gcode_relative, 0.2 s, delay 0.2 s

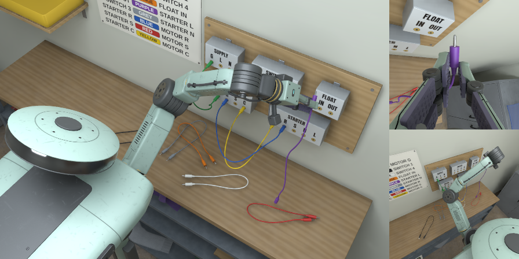R 641 -388 529, 61 -51 -60, -10 -81 58, 11. Base. Camera -202 -593 1410, 52 37 -77, 56 -83 -1

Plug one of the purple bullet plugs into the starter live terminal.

G91 G1 X0.0 Y0.0 Z0.0 A0.0 B0.0 C0.0 S0.0
